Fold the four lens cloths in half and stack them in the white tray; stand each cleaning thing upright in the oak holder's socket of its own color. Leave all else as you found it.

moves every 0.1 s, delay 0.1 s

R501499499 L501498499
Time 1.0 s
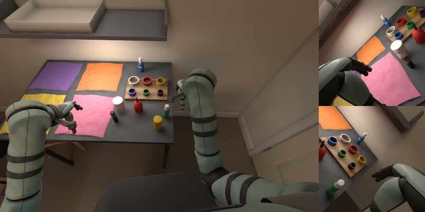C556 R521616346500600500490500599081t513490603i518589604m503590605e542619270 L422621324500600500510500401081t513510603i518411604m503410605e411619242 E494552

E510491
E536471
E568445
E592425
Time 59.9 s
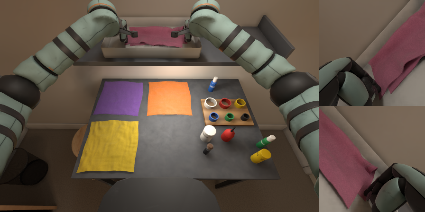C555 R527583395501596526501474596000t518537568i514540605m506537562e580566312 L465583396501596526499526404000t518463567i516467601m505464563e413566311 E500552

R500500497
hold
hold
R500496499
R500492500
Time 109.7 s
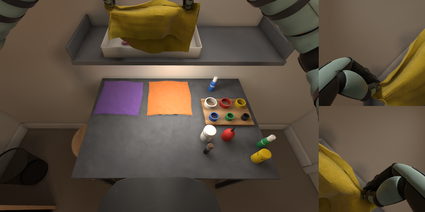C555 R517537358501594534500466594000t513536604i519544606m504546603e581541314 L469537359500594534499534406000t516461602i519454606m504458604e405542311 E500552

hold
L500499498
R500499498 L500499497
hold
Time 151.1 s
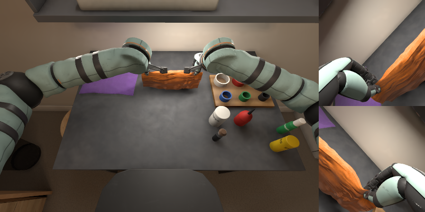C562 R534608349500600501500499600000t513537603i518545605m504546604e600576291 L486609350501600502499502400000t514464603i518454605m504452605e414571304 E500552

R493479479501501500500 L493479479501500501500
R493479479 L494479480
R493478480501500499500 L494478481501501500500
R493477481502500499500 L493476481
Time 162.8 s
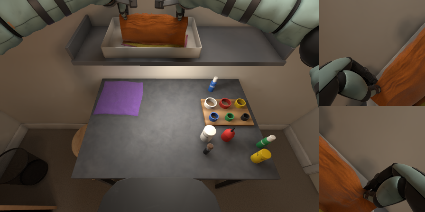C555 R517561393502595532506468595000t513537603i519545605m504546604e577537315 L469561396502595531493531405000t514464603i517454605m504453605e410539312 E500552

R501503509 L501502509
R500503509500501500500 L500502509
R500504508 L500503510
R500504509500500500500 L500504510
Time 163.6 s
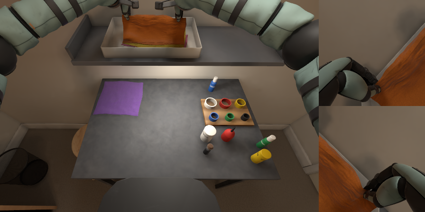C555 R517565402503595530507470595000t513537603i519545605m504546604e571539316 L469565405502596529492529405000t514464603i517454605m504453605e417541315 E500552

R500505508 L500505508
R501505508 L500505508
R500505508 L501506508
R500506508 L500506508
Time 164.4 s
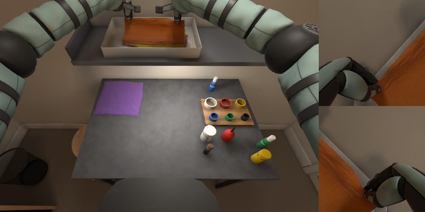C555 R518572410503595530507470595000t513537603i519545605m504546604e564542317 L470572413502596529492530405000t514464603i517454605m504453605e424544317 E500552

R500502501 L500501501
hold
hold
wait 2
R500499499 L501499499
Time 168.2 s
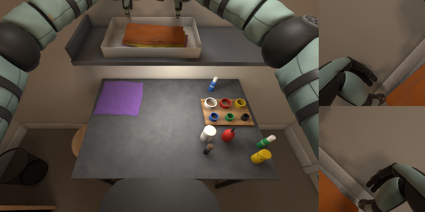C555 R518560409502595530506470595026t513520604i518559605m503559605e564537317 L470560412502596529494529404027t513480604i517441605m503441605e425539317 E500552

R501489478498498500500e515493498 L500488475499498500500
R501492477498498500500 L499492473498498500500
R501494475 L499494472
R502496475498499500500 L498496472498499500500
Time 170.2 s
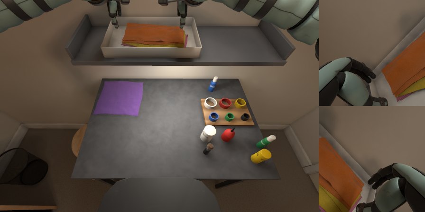C555 R515556378500597525501475597051t513508604i518571605m503571605e582533313 L463556379501597524499524403051t512492604i518429605m503428605e400533306 E500552

R476500461 L478500461498500501500
R473501463498501499500 L475501463
R471502466497501500500 L473502466497500500500
R470505469497500500500 L471504469496500500500
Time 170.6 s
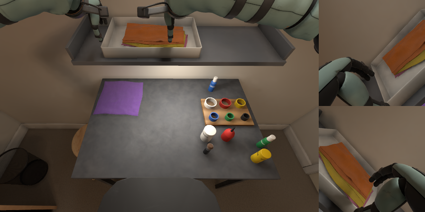C555 R504557363500597522502478597058t513504604i518574605m503575605e577529314 L453557363500597522499522403058t512496604i518426605m503425605e387531296 E500552

R468507472497499500500 L470507471497500500500
R466509474497500500500 L468509473497500500500
R466511476497500500500 L467512476496500500500
R466514479496500500500 L467514479496500500500
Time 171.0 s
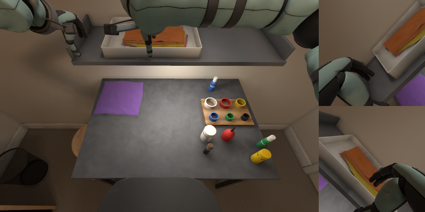C555 R489562351501598518501482598058t513504604i518574605m503575605e564526316 L438562352501598518499518402058t512496604i518426605m503425605e375531280 E500552

R467518482496500500500 L468518483496500501500
R468522485496500501500 L470522487495500501500
R471527488495501501500 L473527491495501500500
R475530490495501501500 L477530493495501500500
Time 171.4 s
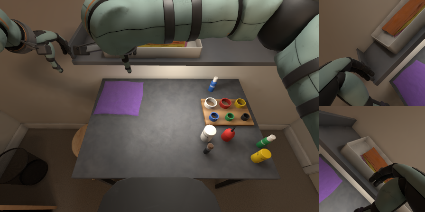C555 R474573345501599511502489599058t513504604i518574605m503575605e549529317 L425573346500599512498512401058t512496604i518426605m503425605e370530267 E500552

R480529493496501500500 L481529495495501500500
R485525495497501500500 L485525496496501501500
R490518497498501501500 L490518498498501501500
R494511498498501501500 L495511498498501500500
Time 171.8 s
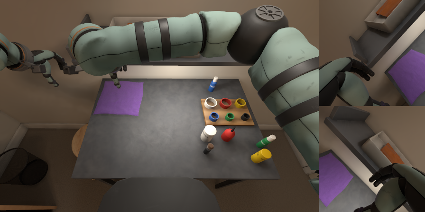C555 R467584343501600506504494600058t513504604i518574605m503575605e541535316 L417584345500600506497506400058t512496604i518426605m503425605e369532263 E500552

R498505498 L499505498
hold
hold
hold
hold
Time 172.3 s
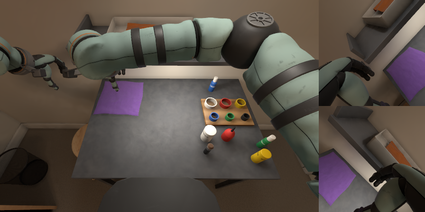C555 R466586343501600505504495600058t513504604i518574605m503575605e540537316 L417586344500600505496505400058t512496604i518426605m503425605e368532262 E500552

hold
R502498500 L502498500
hold
R502499499
hold
L501498499
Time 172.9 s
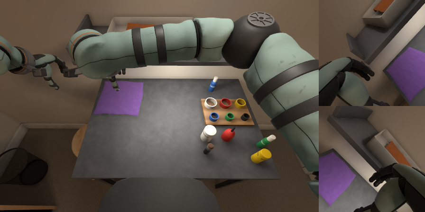C555 R466586343500600505504495600058t513504604i518574605m503575605e540537316 L417586345500600505496505400058t512496604i518426605m503425605e368532263 E500552

hold
R501502499 L501501499
R501507499e499506501 L501507499e500509502
R501513499e499509503 L501513500e499516502
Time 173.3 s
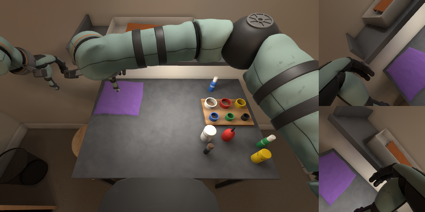C555 R466587343501600505504495600058t513504604i518574605m503575605e540537316 L417587345500600505496505400058t512496604i518426605m503425605e368533263 E500552

R501518500e498513504 L501519500e499521502
R501522500e498516505 L501522500e499523502
R501523499499500500500e498517505 L501523499e499523502
R501520499e498516505 L502520498e499520502
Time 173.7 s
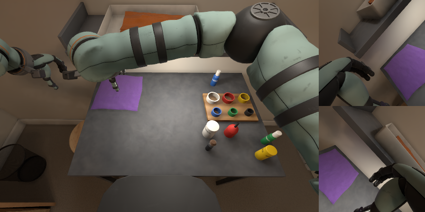C557 R466588339501600504504496600058t513504604i518574605m503575605e539534314 L417588341500600504496504400058t512496604i518426605m503425605e368533260 E500552

R501516498e498514505 L501516498500500500500e500517502
R501517498e498516506 L501518499e500519503
R501519499e498518506 L501520499e500520503
R501518500e498516506 L501518499e500518502
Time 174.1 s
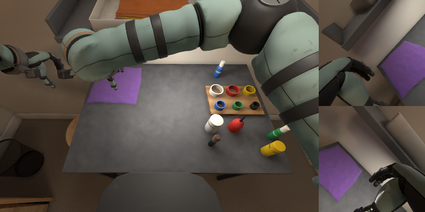C559 R466587334500600504504496600058t513504604i518574605m503575605e539531312 L417587336500600504496504400058t512496604i518426605m503425605e367531256 E500552

R501518500e498516506 L501517499e500517503
R502516499e498515506 L501515499e500515503
R501514498e498512505 L501514499e501513502
R501517498e497515506 L501517499e501515503
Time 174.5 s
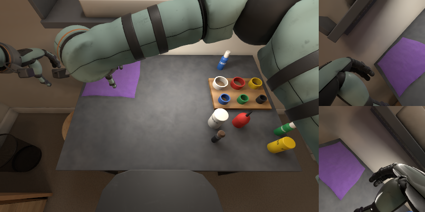C562 R466586330500600504504496600058t513504604i518574605m503575605e538527310 L417586331500600504496504400058t512496604i518426605m503425605e368528251 E500552

R501517499e498515506 L501517499499500500500e501515502
R501517499e497514506 L501517499e502515502
R501520499e497516507 L501520498e502515502
R501518499e497514506 L501519498e503512501
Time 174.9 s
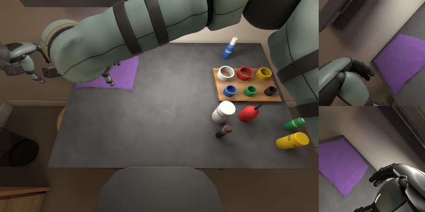C565 R466583322500600504504496600058t513504604i518574605m503575605e537521305 L417583324500600503496503400058t512496604i518426605m503425605e368521244 E500552

R501517498e496512505 L501517499e504510501
R501517498e496511504 L501516498501500500500e506508500
R501513498e496508503 L501513498e508505498
R501507498501500500500e497503501 L501507498e509500497
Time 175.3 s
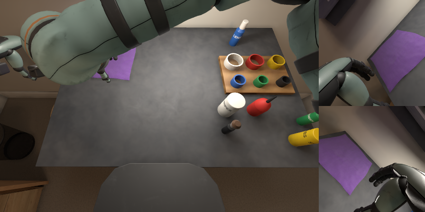C569 R466578315500600504504496600058t513504604i518574605m503575605e535512300 L417578317500600504496504400058t512496604i518426605m503425605e371511236 E500552

Re497497498 Le507497499
R501497498 L501498498501500500500
hold
L500500498
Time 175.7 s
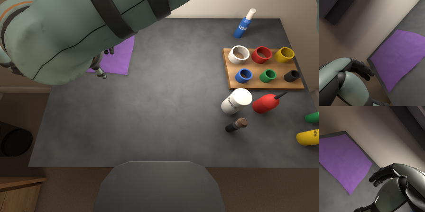C569 R465576314500600505504495600058t513504604i518574605m503575605e535509298 L417576316500600505496505400058t512496604i518426605m503425605e374507234 E500552

hold
hold
R501503501 L501502501
R501507504 L501506504499500501500
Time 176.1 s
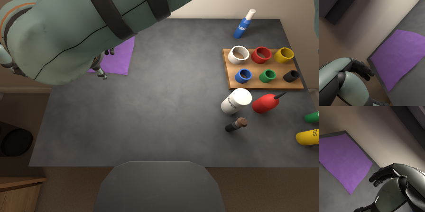C569 R465577315500600505504495600058t513504604i518574605m503575605e535509298 L417577316500600505496505400058t512496604i518426605m503425605e373508235 E500552

R501512510499500500500 L500512510498500501500
R500518515497500500500 L500518516498501500500
R500521519 L501521518498501500500
R500520520498500501500 L501520519498500500500
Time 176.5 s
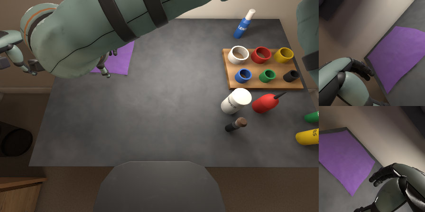C569 R465585322501600501504499600058t513504604i518574605m503575605e535517301 L417585323500600501495501400058t512496604i518426605m503425605e368522243 E500552

R500519519 L501518520
R501518520 L501517520500500501500
R501516522500500500500 L501516521500500501500
R501515523 L500516523
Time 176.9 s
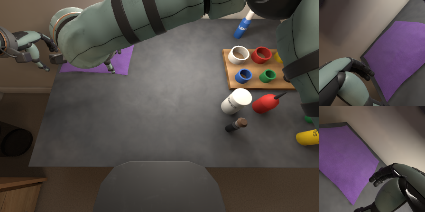C569 R465594332501600500504500600058t513504604i518574605m503575605e536526304 L417594333500600500496500400058t512496604i518426605m503425605e367538252 E500552

R501514523 L500514524
R501514524 L501513524
R501513524 L501512524
R501512524 L501512524
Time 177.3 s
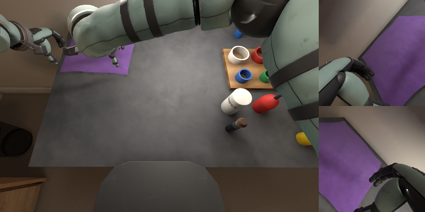C569 R465600341501600500505500600058t513504604i518574605m503575605e535534304 L416599343500600500496500400058t512496604i518426605m503425605e370550261 E500552

R500511525 L501511525
R501511525 L501511525
R501510522 L501510523
R501507519 L500507520
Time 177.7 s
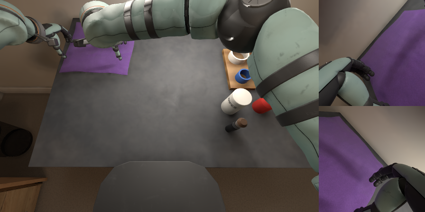C569 R465605353501600500504500600058t513504604i518574605m503575605e532541303 L417605354500600499496499400058t512496604i518426605m503425605e375557268 E500552

R501505514 L500505514
R501503509 L501503509
R501501504 L501501505
hold
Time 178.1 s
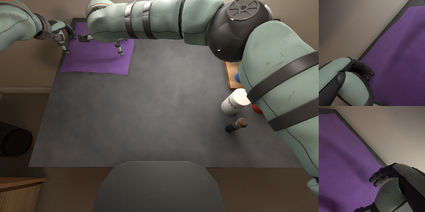C569 R465607358500600500504500600058t513504604i518574605m503575605e530544303 L416607360500600500496500400058t512496604i518426605m503425605e378560272 E500552

R501499499
L501498499
hold
R501501499 L501502499
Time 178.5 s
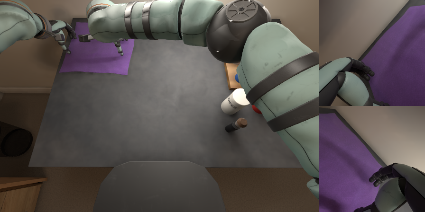C569 R465608358500600500504500600058t513504604i518574605m503575605e530544303 L416608360499600500496500400058t512496604i518426605m503425605e378560272 E500552

R501506499 L501507499
R501509499 L501509500
R501508499 L501508500
R501505499
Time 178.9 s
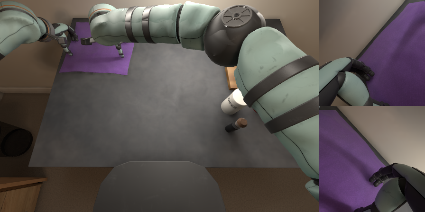C569 R465611358500600500504499600058t513504604i518574605m503575605e529547302 L416611360500600500496500400058t512496604i518426605m503426605e379563272 E500552

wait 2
R501500499
L500501499
Lm501501500
R501501499 Lm501501501
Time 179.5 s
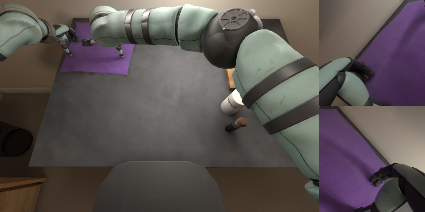C569 R465612359500600501504499600058t513504604i518574605m503575605e529547302 L416612360499600501496501400059t513496604i518426605m503425605e379563272 E500552

Rm500500501 Lt500500501
hold
R501500499
L501502500
Rt500500501
Li500502500
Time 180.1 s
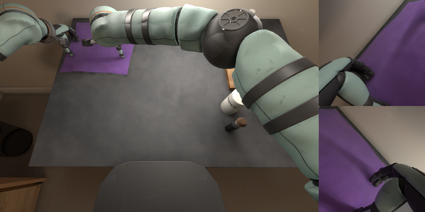C569 R465611359500600501504499600058t513504605i518574605m503575605e529547303 L416611361499600501496500400058t513497605i518427605m504426605e379563273 E500552

Rm501500501 L501501499t500495500i500505500m500502500
Rt500499500 Lt500491500i500507500m500503500
Ri500499500m500499500 Lt500489500i500507500m500504500
Rt500505500i500495500m500498500 Lt500492500i500504500
Rt500511500i500491500m500496499 L500501499t500494500m500505500
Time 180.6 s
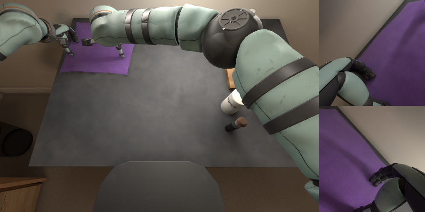C569 R465611359500600501505499600057t513504605i518573605m503574605e529547302 L416611361499600500496500400051t512493605i517433605m503426605e379563273 E500552

Rt500512500m500495500 Lt500497500i500499500m500504500
Rt501522498i499488499m500491499 Lt501489499i500505500m500507500
Rt502531494i499483497m500488498 Lt501477496i500512498m500511498
R502501500t503531492i499483496m500487498 Lt502468493i500518496m500514498
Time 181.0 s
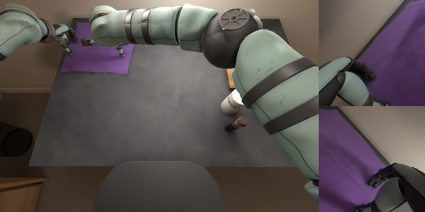C569 R465611358500600500504500600031t513518604i517558604m503566604e529547303 L416611361499600500496500400041t513487604i517438605m503430605e379563273 E500552

Rt503527490i500483495m500485497 Lt502470491i500518495m501515497
R501500499t501511496i500490498m500488499 Lt502477492i500515496m501513498
Rt499500501i500496500m500492500 L501500498t501492498i500507499m500512499
R501500497t499496502i500499501 Lt500500501i499503501m500508500
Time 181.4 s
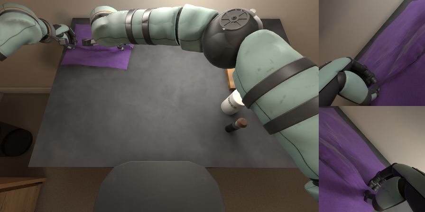C569 R465612358500600501504499600003t515536600i517548603m503555604e529547302 L416612360500600500496500400004t514464600i518452602m504444603e379563272 E500552

Rt499495502m500496500 Lt500502502i499501501
Rt499495503i500500501m500497501 Lt500504502i500500501m500502501
Rt499495502i500502501 L500502499t500505502m500502501
Rt499495502 Lt499505502i500498502
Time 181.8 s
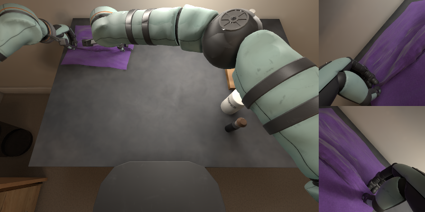C569 R465612359500600501504499600007t514531603i517548604m503554604e529547302 L416612360500600501496501400005t514468602i518453603m504447604e379563272 E500552

Lt499504502
Ri500501501 Lt499504501
Rt500496501i500501501 Li500497501
hold
Rt500504499i500497499m500495499 Lt501494499i500502500m500504500
Rt501515495i500490496m500492498 Lt502484495i499508497m500508498
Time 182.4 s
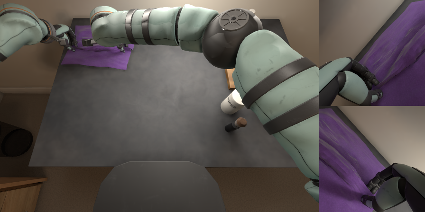C569 R465612359500600501504499600011t513529603i517549605m503554605e529547302 L416612361500600501496501400009t513472603i518453604m503447605e379563272 E500552

Rt503524489i499484493m500488496 Lt503475489i499514493m500511496
Rt503522489i499486493 Lt503478489i499514493m501511496
Rm501488496
R501501498i502485494 Lt503479489
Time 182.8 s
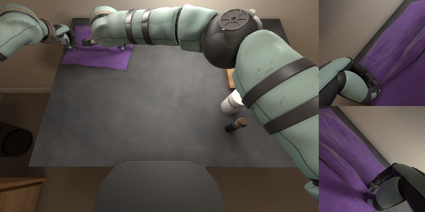C569 R465612358500600501504499600000t512534602i514546603m503546603e529547302 L417612360500600501496501400000t514466602i518455603m504451604e379563272 E500552

Rt504522489i503484493m501494498 Lt502478489i497514493m500509497
hold
Rt503523488i500483492m500493497 Li496515493m500510496
hold
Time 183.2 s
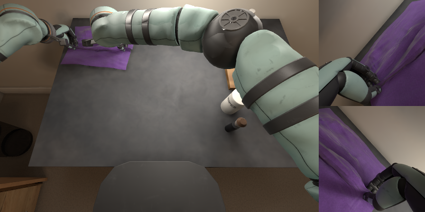C569 R465612358500600501504499600000t512534602i515546604m504545603e529547302 L416612360500600501496501400000t515465602i520455604m504452604e379563272 E500552

hold
R501500498 L500499498t502477488i497516492
R501497498t504524488 L499497498
R501494497i501482492m500493497 L499494498
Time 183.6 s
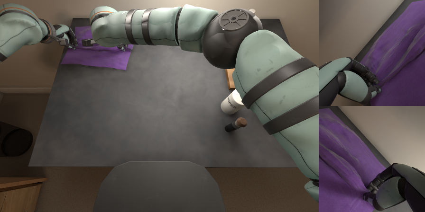C569 R465611358500600500504500600000t512534602i516545604m504544603e529547302 L416611360500600500496500400000t514465602i518455604m504453604e378562272 E500552

R501490497 L500490498i498517491m500509496
R502488497 L501487497
R502488497t504525487i500482491m501492497 L501488497
R501490497t504526487 L501490498m500510496
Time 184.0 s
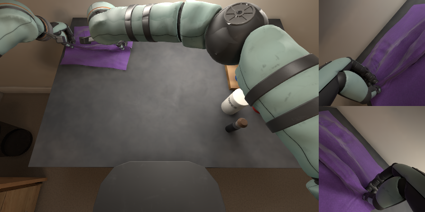C569 R465607357500600500504500600000t513534603i517544604m504544604e530544303 L416607359500600500496500400000t514465602i518455604m504453604e378560271 E500552

R501491498 L501492498
R501493498i499482491 L501493498t502477488
R501495498 L501495499
Rt503526486i499481490m499492495 L501497499i498517491
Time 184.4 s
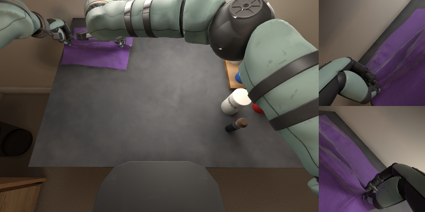C569 R465605357500600500504500600000t514534603i518544605m505544604e531543303 L416605359499600500496500400000t514465602i518455604m504453605e377559271 E500552

Rt503527486 L501498499
hold
hold
Rm501492496
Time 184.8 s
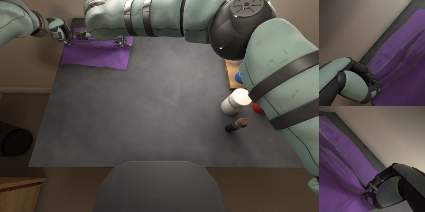C569 R465605357500600500504500600000t513534603i517545605m503543604e531543303 L416605359500600500496500400000t514465602i518455604m504453605e377559271 E500552

R502498498i499480490 L501498498
R502495494 L501495495
R501491490 L501491490
R501486484 L502486484
R501482480m501491496 L502481480
